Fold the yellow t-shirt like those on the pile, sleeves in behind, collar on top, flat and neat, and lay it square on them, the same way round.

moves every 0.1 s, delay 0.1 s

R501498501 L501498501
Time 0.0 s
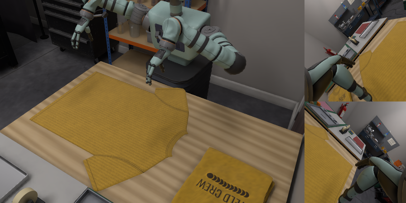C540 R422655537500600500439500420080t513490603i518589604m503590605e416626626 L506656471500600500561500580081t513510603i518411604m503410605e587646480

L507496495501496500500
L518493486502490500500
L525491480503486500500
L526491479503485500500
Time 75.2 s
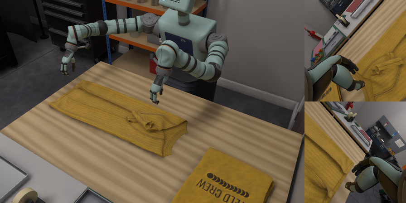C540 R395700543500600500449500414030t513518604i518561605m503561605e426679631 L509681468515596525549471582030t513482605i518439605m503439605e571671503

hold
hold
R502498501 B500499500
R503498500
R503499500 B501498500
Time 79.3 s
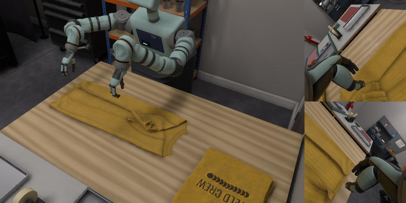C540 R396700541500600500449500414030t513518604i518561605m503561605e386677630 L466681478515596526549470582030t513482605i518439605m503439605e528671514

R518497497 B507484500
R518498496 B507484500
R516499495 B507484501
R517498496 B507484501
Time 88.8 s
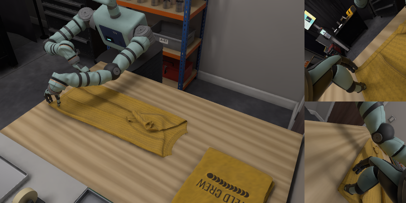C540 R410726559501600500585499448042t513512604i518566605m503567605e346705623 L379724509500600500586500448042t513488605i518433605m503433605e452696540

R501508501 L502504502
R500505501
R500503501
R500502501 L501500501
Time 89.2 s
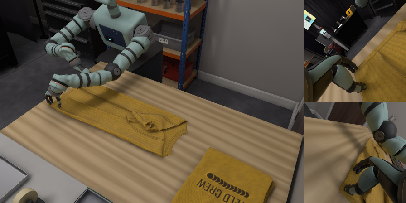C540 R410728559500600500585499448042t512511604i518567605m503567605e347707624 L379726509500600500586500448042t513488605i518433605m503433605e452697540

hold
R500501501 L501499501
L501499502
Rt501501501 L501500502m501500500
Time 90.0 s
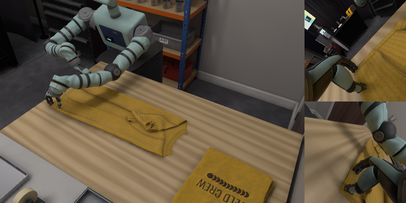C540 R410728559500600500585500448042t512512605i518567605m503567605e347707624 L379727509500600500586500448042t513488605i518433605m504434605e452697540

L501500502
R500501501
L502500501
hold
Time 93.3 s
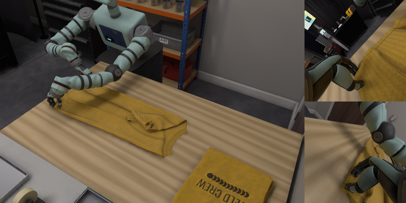C540 R412728559500600500585500448025t512516605i518553605m503555605e348707622 L381728508499600500586500448024t512479604i517440605m503445605e453698540

R503502498t500506500i500495500m500495500 L504502499t501497501i500503501m500505500
R503502499t500507500i500494500m500495500 L505502499t501497501i500503501m500506500
R503502499t500507500i500494500m500495500 L505502498t500496500i500504500m500506499
R503502499t501508500i500493500m500495500 L505503498t500495500i500506500m500506500
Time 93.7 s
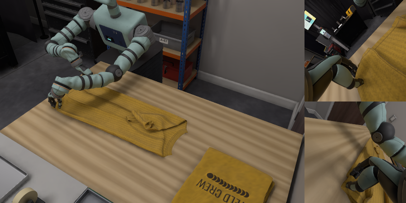C540 R413728558500600500585500448015t512520605i518547606m503549605e349707621 L382728507499600500586501448017t512475605i517442606m503450606e454699540

R503502499t501508500i500493499m500495500 L505502499500500499500t500495500i500507500m501506500
R503503498t501509499i500493498m500494500 L505502499t500495500i500506500m501506500
Rt500504499m500494500 L504502498t500494500i500508499m500507499
R501502499m500494500 Lt500493499i500508499m500508498
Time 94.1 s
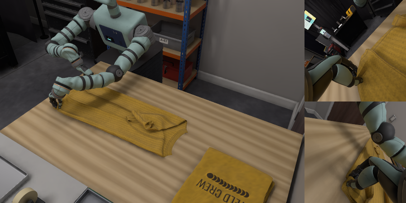C540 R415728557500600500585499448007t512523606i518541605m503544606e349707620 L383728507500600500586501448008t513471605i517447606m504455607e454699539

Rt501513497i499494498m500497498 Lt500493499i500508499
R500502500t503526492i497487494m501494496 Lt501491497i500507498
Rt504535485i496481490m501491494 Lt502478492i499514494m501509495
Rt505536483i496480488m501490494 Lt504468484i499521490m502513492
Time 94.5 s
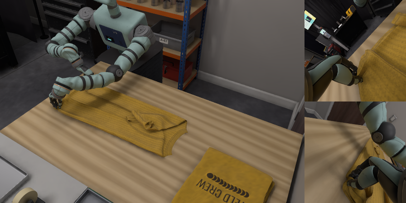C540 R415728557500600500585499448002t512525605i519539604m503541605e350707620 L383728506500600500586500448003t513470605i518451606m503458607e454699539

Lt504466482i499520490m502514492
L502501501
Lt504467483
hold
hold
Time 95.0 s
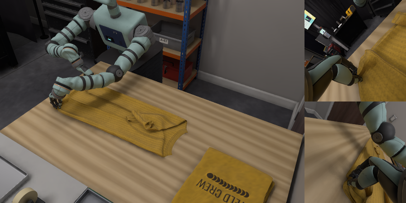C540 R415728557501600500585499448001t512526605i518539605m504541605e350707620 L383728506500600500586500449000t513469605i517455604m502458607e455699539

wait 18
R499496502501499501500 L501495501
R498489503 L501489500
R500484502 L502483500500500501500
R502480501500500501500 L503479501
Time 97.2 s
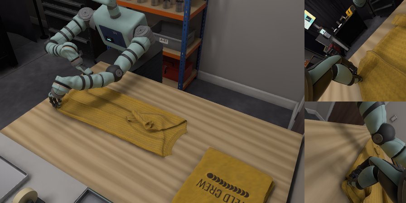C540 R414725557500600501586501449001t512526605i518539605m504541605e349705620 L383725506500600500586500448000t513469605i517455604m502457607e454698539

R503478501 L505478501501500501500
R504477499501500501500 L505478500
R504477498 L505477499
R505477498 L506476499500500501500
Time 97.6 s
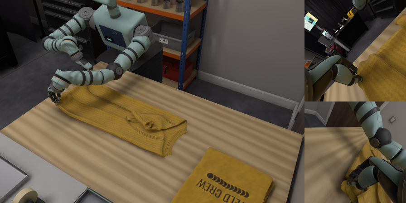C540 R415716557498600501586502449001t512526605i518539605m504541605e349697617 L384716505499600501586502448000t513469605i517455604m502457607e455694537

R507476497500500501500 L508475498
R508475496 L509475497501500501500
R509475496501500501500 L510475497
R510476495 L511475496
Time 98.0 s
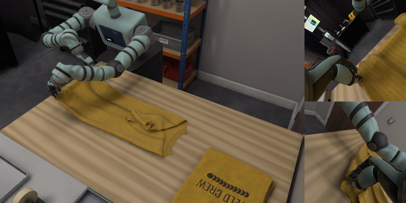C540 R418706555497600502586504449001t512526605i518539605m504541605e351688612 L387705503497600502586503448000t513469605i517455604m502457607e456689536

R511476494500500501500 L511476495
R511477494500500501500 L512477495501500501500
R512478494 L513478495
R513479493500500501500 L514479494
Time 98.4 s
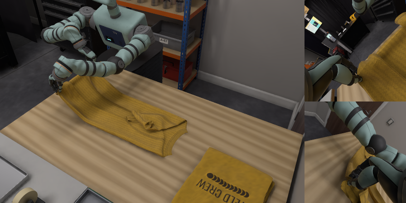C540 R423696552495600503586506449001t512526605i518539605m504541605e355679608 L392696501496600503586505448000t513469605i517455604m502457607e458682534

R513480493e516488489 L514479494500500501500
R512481493500500501500 L514481494
R512483494 L513483494
R512485494 L512485496
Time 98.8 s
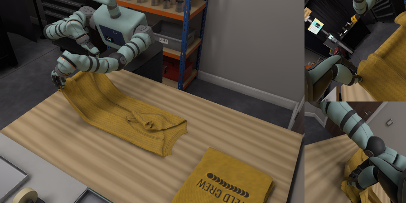C540 R429687549494600504586507449001t512526605i518539605m504541605e362672603 L398687497495600503586506448000t513469605i517455604m502457607e460676532

R511487494500500500500 L512486496500500501500
R510488495501500501500 L511489497
L507493499500500500500
R501497501
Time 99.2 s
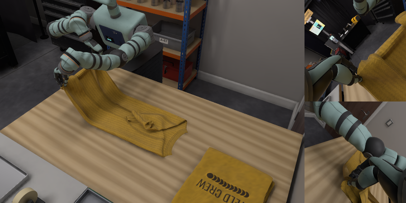C540 R434682546493600505586509449001t512526605i518539605m504541605e368666601 L402683494494600503585507448000t513469605i517455604m502457607e462671532

hold
hold
hold
hold
L502498504
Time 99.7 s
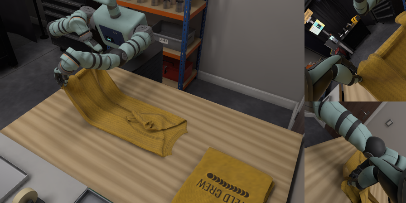C540 R433682546493600505586509449001t512526605i518539605m504541605e369666601 L402683494494600503585507448000t513469605i517455604m502457607e462670532

L502499505
L501499505
hold
hold
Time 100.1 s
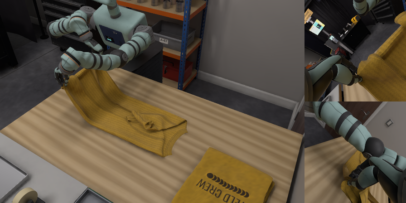C540 R434682546493600505586509449001t512526605i518539605m504541605e369666601 L403683494494600503585506449000t513469605i517455604m502457607e462671531

hold
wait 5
B500504500
B499513500
B497524500
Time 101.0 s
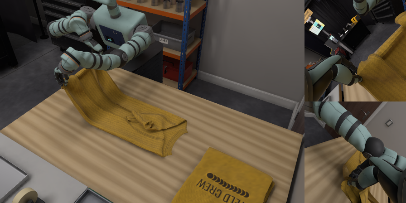C540 R434682546493600504586508449001t512526605i518539605m504541605e369666600 L403682494495600503585506448000t513469605i517455604m502457607e463671531

B496534500
B496542499
B495550499
B494556500
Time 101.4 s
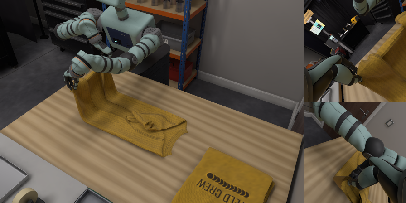C540 R448682537493600505586508449001t512526605i518539605m504541605e381666593 L417682486494600503585506448000t513469605i517455604m502457607e475671524

B494561500
B494564499
B493566499
B493567500
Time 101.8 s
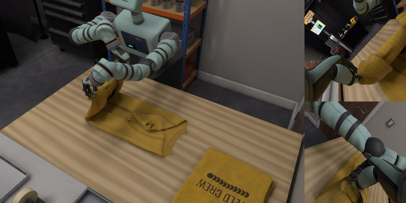C540 R472682523493600505585509449001t512526605i518539605m504541605e404666580 L440683472494600503585506448000t513469605i517455604m502457607e497671511

B494565500
B494561500
B494557500
R498498503 B495551499
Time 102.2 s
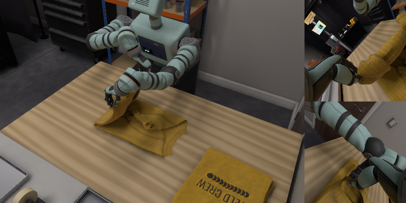C540 R496683508493600505585509449001t512526605i518539605m504541605e429666565 L465683457494600504585507448000t513469605i517455604m502457607e522671496

B496543499
B496535500
B497526500
B499515500
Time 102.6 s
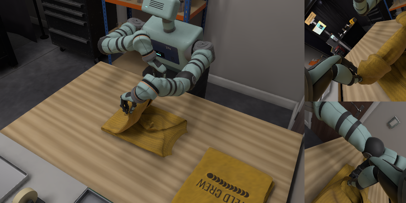C540 R512683499493600505585509449001t512526605i518539605m504541605e445666556 L480683448494600504585507448000t513469605i517455604m502457607e538671486

B500506500
hold
hold
hold
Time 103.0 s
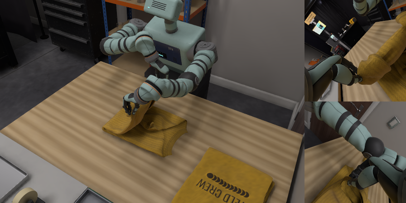C540 R513682498493600505585508449001t512526605i518539605m504541605e449666553 L482683447495600503585506448000t513469605i517455604m502457607e542671484

hold
hold
hold
hold
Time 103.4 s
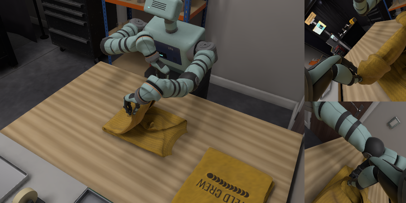C540 R514683498493600505585509449001t512526605i518539605m504541605e449666553 L483683447494600503585507448000t513469605i517455604m502457607e542671484

hold
hold
hold
R506497498 L508497499500500501500
R511496495 L513496496501499502500
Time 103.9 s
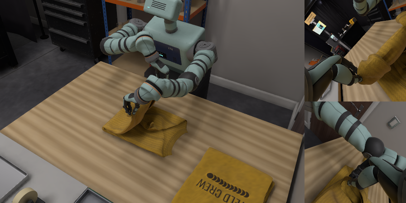C540 R514682498493600505585509449001t512526605i518539605m504541605e449666553 L482683447494600503585507448000t513469605i517455604m502457607e542671484

R514501494499500500500 L514502496
R513508494 L514509496501500501500
R512513494 L514513495501500502500
R512514494 L513514495501500502500
